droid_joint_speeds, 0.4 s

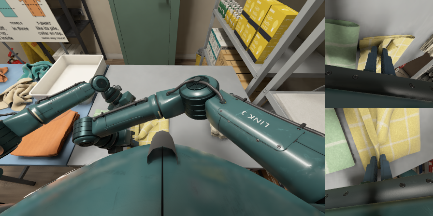R joints 73 -24 -109 76 72 -102 103, 304 112 849, 19 -41 -89, -3 -91 42, 9. L joints 47 41 -63 89 95 -72 -146, 433 112 848, -18 -59 -79, 5 -81 59, 10. Torso joints 427. Base. Head 0 53. Camera 104 0 1347, 61 0 -79, 0 -100 0

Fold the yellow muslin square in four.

[0.00, -0.02, -0.01, -0.03, 0.01, -0.01, -0.01, 0.78, 0.00, 0.00, 0.00, 0.00, 0.00, 0.00, -0.01, 0.76, 0.000, 0.000, 0.000, 0.000, 0.00, 0.00]
